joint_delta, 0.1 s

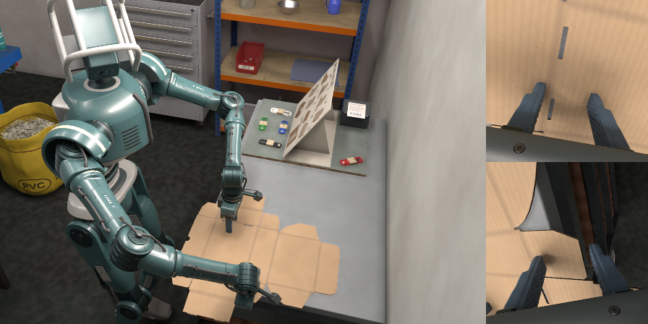R joints 75 41 -104 63 116 -58 11, 541 -252 10, -1 39 -92, -2 -92 -39, 52. L joints 71 15 -98 88 71 -77 76, 420 9 15, 0 0 -100, -3 -100 0, 50. Torso joints 485. Base. Camera 673 -1051 1174, -16 76 -63, 97 23 3

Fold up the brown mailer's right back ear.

R504497510511505495514500 L488494498477498512485497 B500500500
